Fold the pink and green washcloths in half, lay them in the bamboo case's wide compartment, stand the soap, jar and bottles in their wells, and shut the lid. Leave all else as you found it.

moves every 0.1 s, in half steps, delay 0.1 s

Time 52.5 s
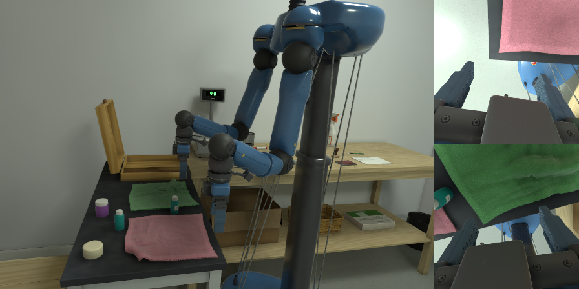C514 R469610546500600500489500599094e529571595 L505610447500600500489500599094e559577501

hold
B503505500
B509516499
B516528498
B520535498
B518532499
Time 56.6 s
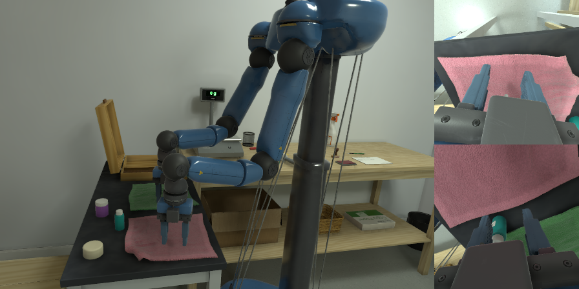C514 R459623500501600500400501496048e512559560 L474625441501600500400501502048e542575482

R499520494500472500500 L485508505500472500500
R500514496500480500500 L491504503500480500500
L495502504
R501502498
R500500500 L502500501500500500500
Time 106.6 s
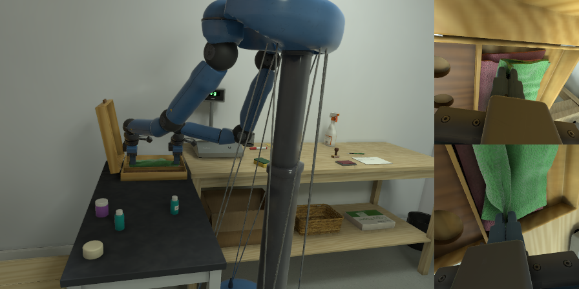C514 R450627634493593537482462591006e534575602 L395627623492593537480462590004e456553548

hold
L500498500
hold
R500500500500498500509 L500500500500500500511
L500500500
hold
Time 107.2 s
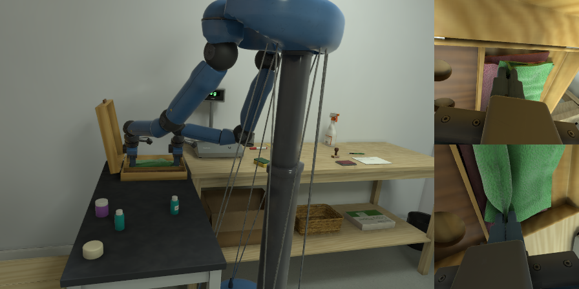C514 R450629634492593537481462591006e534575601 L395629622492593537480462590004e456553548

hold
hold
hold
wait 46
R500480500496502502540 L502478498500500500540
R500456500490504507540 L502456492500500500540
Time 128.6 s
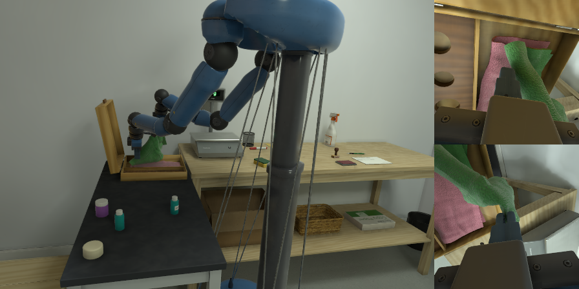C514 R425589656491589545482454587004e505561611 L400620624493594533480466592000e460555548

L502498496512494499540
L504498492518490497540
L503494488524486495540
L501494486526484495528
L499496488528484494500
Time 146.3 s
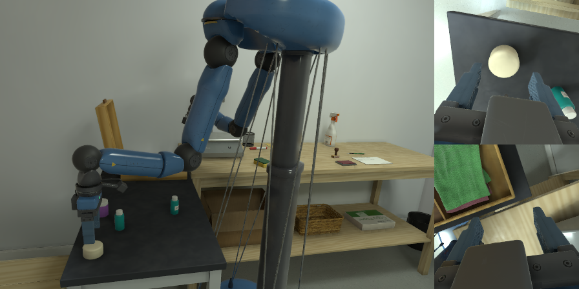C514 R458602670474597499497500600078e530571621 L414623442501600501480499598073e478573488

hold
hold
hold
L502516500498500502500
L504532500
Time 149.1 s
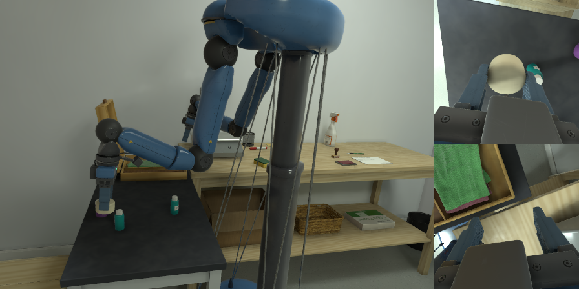C514 R458602670474597499497500600078e530571621 L419606461492600495479503598054e490577499

L524500603
L522502605504500502500
L522502605504500504500
L524500605504500504500
L526500605506500500500
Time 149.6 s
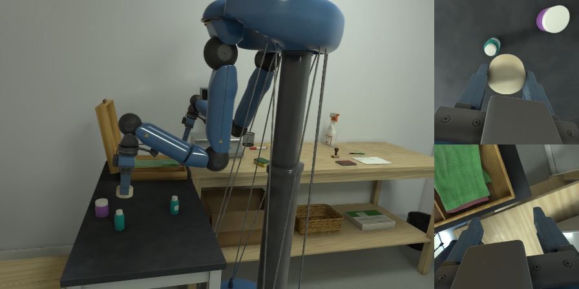C514 R458602670474597499497500600078e530571621 L426606490491600497479501598054e504578506

L524500607506500496500
L522500605506500498500
L522502605
L524502605506500500500
L524500605506500498500
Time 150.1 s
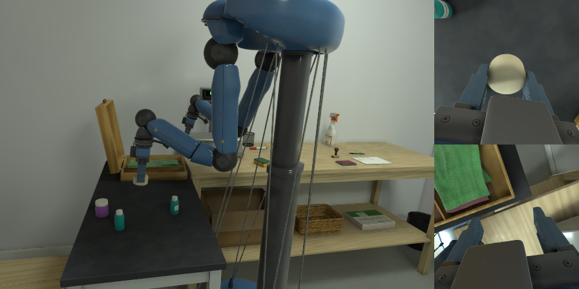C514 R458602670474597499497500600078e530571621 L432606519491600500479498598054e510577504

L524500607
L524500607504500498500
L524500607506500500500
L524500607506500500500
L522502607504500496500
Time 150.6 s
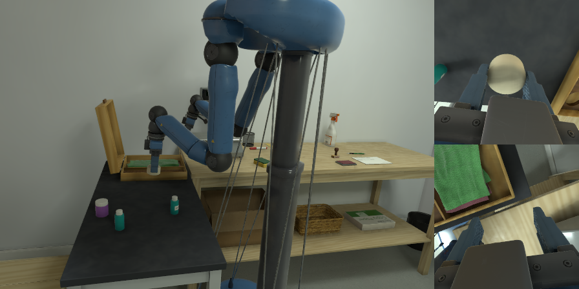C514 R458602670474597499497500600078e530571621 L439606548492600504479495598054e504578503

L522500605
L524500605504500498500
L524500605504500498500
L524500605500500494500
L522500605496500492500
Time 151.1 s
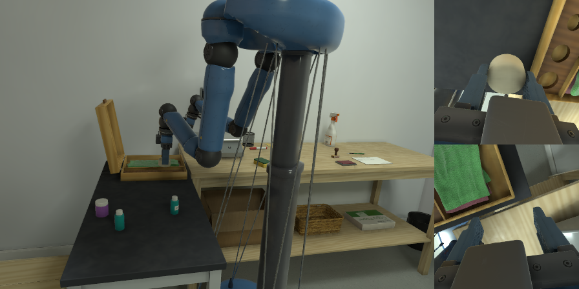C514 R458602670474597499497500600078e530571621 L445606577494600506479493598054e494577514

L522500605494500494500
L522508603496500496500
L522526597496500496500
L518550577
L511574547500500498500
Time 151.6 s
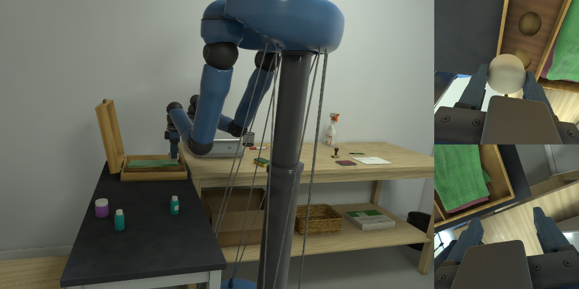C514 R458602670474597499497500600078e530571621 L451609605499600500479500598054e486571535

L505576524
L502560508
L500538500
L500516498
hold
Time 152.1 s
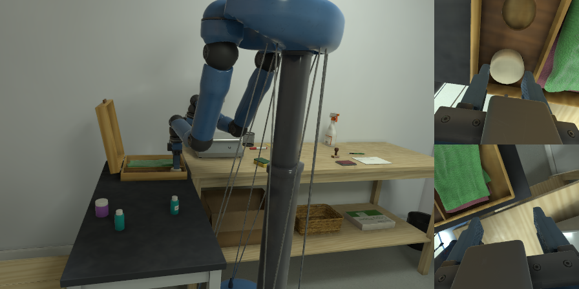C514 R458602670474597499497500600078e530571621 L453626612500600500479500598050e486570539

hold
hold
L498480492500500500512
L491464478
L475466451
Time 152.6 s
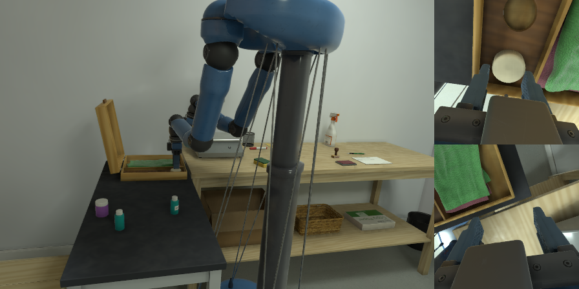C514 R458602670474597499497500600078e530571621 L453623610500600500479500598050e486570538

L462476424
L457488410
L455496406
L455500406
L455500406
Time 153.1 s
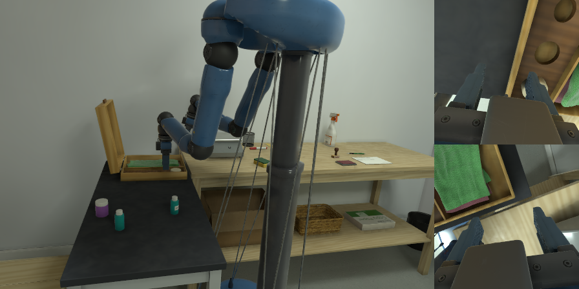C514 R458602670474597499497500600078e530571621 L442619588500600501479499598062e487574526

L455500406
L455500406
L455500406
L455500406
L455502404
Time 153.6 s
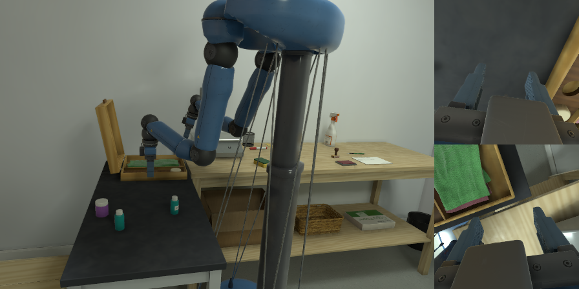C514 R458602670474597499497500600078e530571621 L429619562501600501479499598062e490577515

L455500406
L453500407
L453500407
L453500407
L455500406
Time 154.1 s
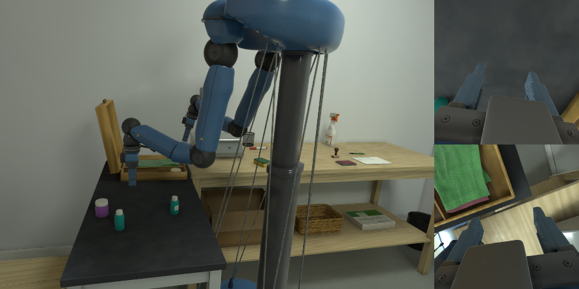C514 R458602670474597499497500600078e530571621 L416619536501600501479499598062e490577510

L455500406
L453500405
L453500407
L455500412
L464500430
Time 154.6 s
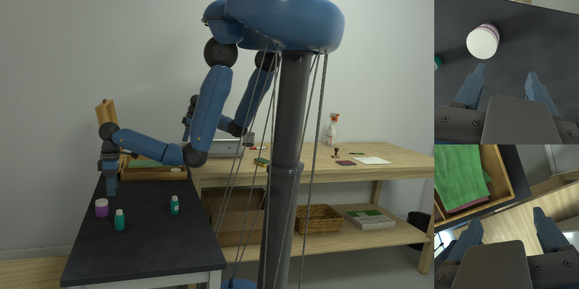C514 R458602670474597499497500600078e530571621 L404619510501600501479499598062e483576507

L473498449
L484498473
hold
hold
hold
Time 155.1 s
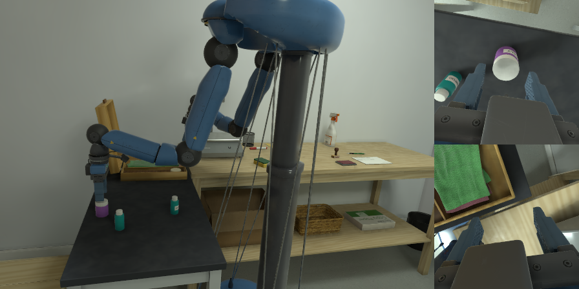C514 R458602670474597499497500600078e530571621 L399619501500600500479500598062e477575504

hold
hold
L500514500500502502500
L502528498
L502538498
L502542500
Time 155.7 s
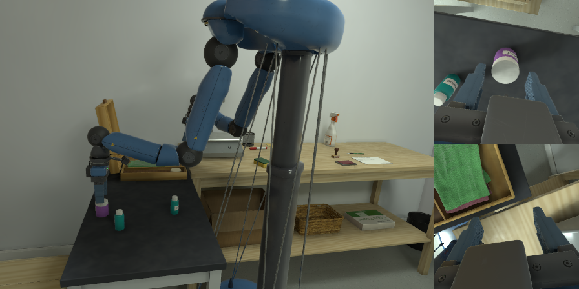C514 R458602670474597499497500600078e530571621 L399622501500600500480500598062e478575504

L502536500
L500524500
L500512500
hold
hold
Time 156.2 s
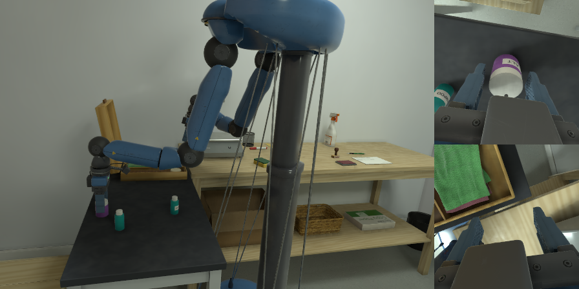C514 R458602670474597499497500600078e530571621 L399630501500600500480500598062e479575504

hold
hold
L500500500498500500477
hold
hold
hold
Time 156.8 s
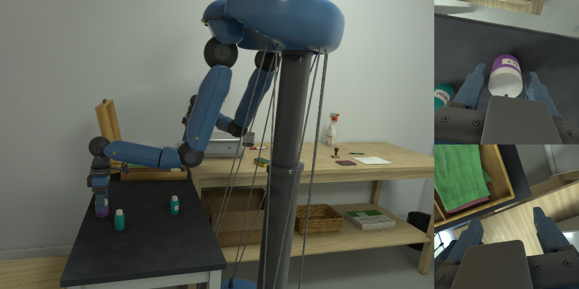C514 R458602670474597499497500600078e530571621 L399630501499600499480500598057e480575504

hold
hold
L500494500
L500476500
L500454504
L507432524
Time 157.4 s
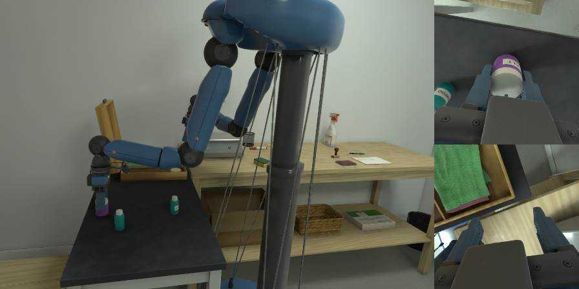C514 R458602670474597499497500600078e530571621 L399628501499600499480500598043e479575504

L515424545
L524444571
L531472592
L534490602
L534498602502500498500
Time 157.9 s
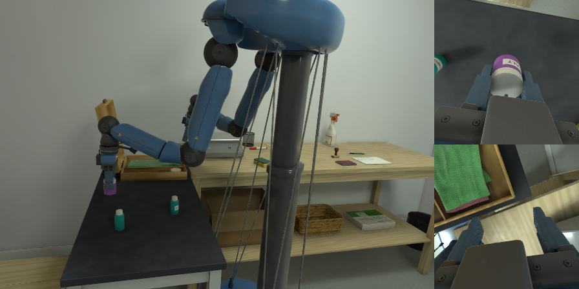C514 R458602670474597499497500600078e530571621 L404613516499600499480501598043e481575508

L532500602
L532500602
L534500602
L534500604
L532500604
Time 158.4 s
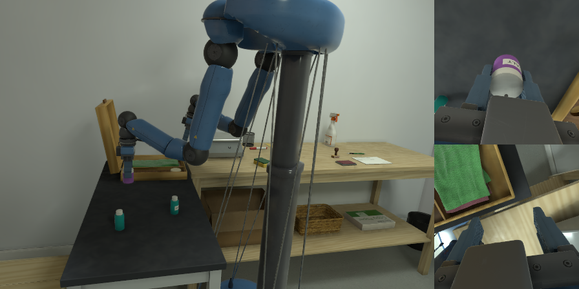C514 R458602670474597499497500600078e530571621 L413613544500600499480501598043e484576513

L532500604
L532500602
L532500602
L532500602
L534500602
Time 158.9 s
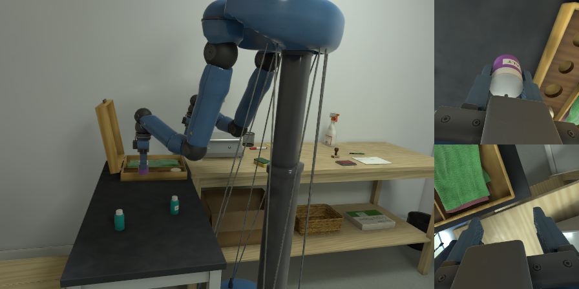C514 R458602670474597499497500600078e530571621 L422613573500600499480501598043e481574523

L534500604
L532504602
L529518592
L524534579
L515542547
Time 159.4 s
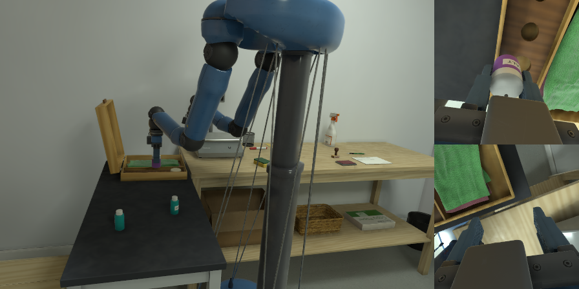C514 R458602670474597499497500600078e530571621 L431615601500600499480501598043e478569537

L505540518
L500524502
L500506498
hold
hold
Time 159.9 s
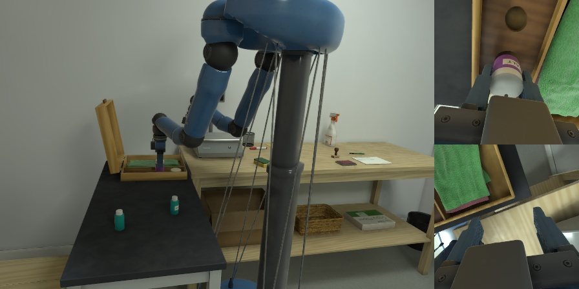C514 R458602670474597499497500600078e530571621 L433623607500600500480500598043e478567541

L500500500
L500504500
L500508500
L500510500
L500510500
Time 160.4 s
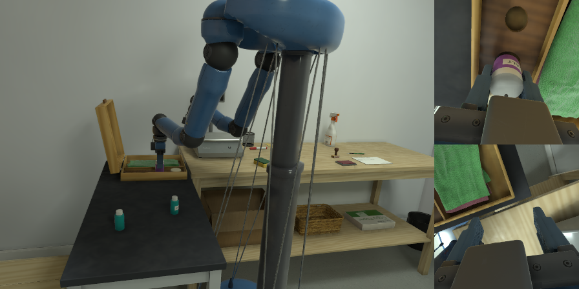C514 R458602670474597499497500600078e530571621 L433624607500600500480500598043e478567541

L500510500
L500508500
L500510500
L500510500
L500510500
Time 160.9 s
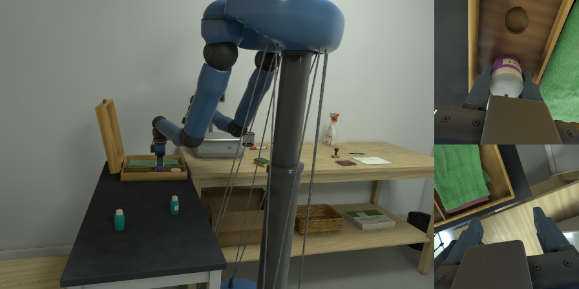C514 R458602670474597499497500600078e530571621 L433628607500600500480500598043e477567541

L500508500
L502504500
hold
hold
hold
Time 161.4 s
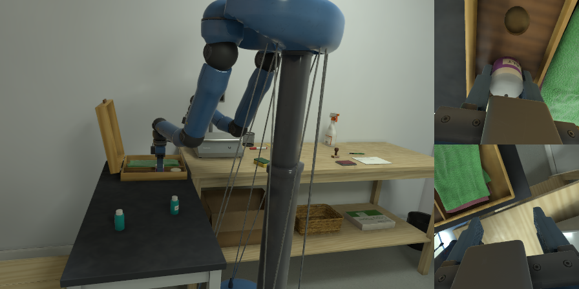C514 R458602670474597499497500600078e530571621 L433629608500600500480500598043e478567541

L500502498500500498514
hold
hold
L500502500
hold
hold
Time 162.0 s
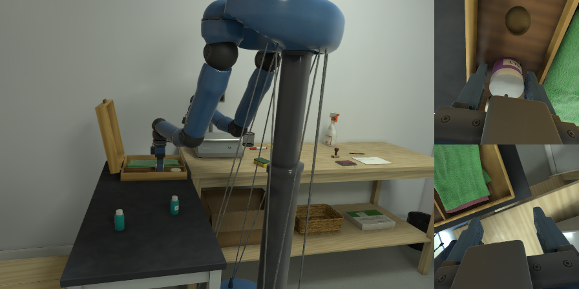C514 R458602670474597499497500600078e530571621 L433630607501600500480501598057e477567541

L500488498
L500468498
L499452482
L497442454
L496448428
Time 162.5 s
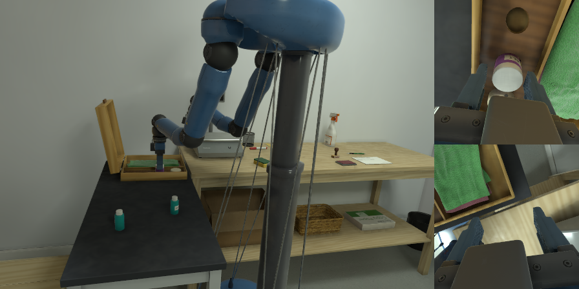C514 R458602670474597499497500600078e530571621 L433623606500600500480500598057e478567540

L493470408
L492490396
L492498394
L492500394
L492502394
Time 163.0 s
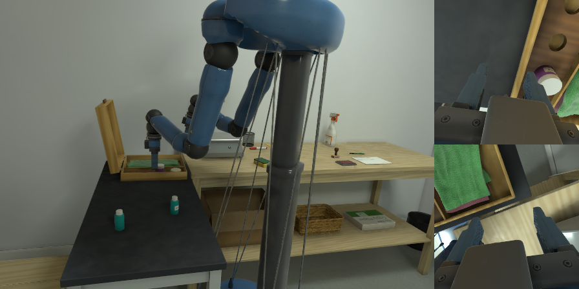C514 R458602670474597499497500600078e530571621 L431616581501600500480500598057e484574524

L492502394
L492502394
L492500394
L492500396
L492500396
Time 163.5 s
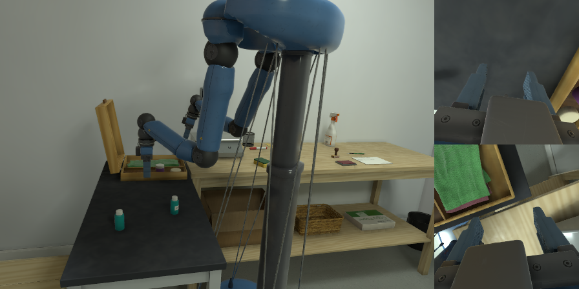C514 R458602670474597499497500600078e530571621 L429616552501600500480500598057e493577510

L490500394
L490502394
L492502394
L492500394498498502500
L492500396
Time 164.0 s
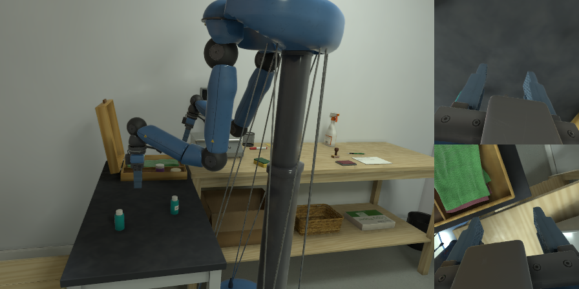C514 R458602670474597499497500600078e530571621 L426616523501600501480500598057e501578505

L490500394498500500500
L490500394
L488500395
L488502397
L491502408
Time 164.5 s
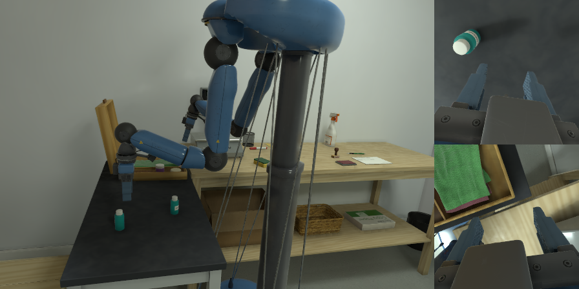C514 R458602670474597499497500600078e530571621 L424616494500600501479500598057e500578505

L494500428
L497500452
L497498478
hold
hold
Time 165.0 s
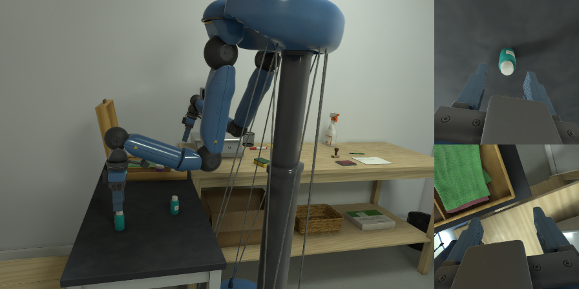C514 R458602670474597499497500600078e530571621 L422616477500600500479500598057e495578503

L500520502500500500492
L500540502
L500552502
L500558500
L500548500
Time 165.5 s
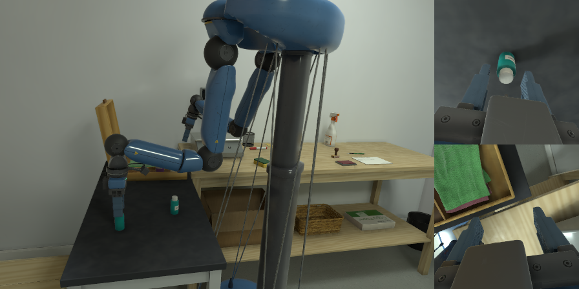C514 R458602670474597499497500600078e530571621 L422624478501600500479500598049e497578504

L500532500
L500516500
hold
hold
hold
hold
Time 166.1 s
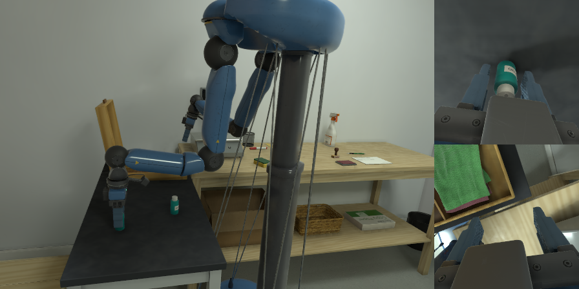C514 R458602670474597499497500600078e530571621 L422631478500600500479500598049e498578504

L502500500500500500477
hold
L500500500
hold
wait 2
L500486500
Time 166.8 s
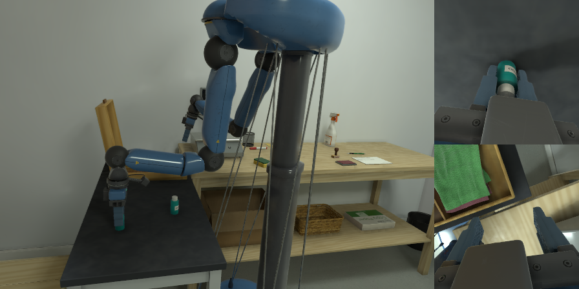C514 R458602670474597499497500600078e530571621 L422632478500600500479500598029e498578504

L500464502
L497444514
L494426534
L489432561
L483458587500500500500
